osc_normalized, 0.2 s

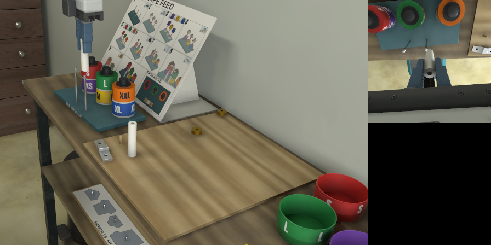R 395 -34 1009, -1 -1 -100, 8 -100 1, 18. Camera 41 -984 1319, 51 73 -45, 84 -54 7

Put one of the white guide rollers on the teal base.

[-0.010, 0.202, 0.011, 0.000, 0.000, 0.000, 0.78]
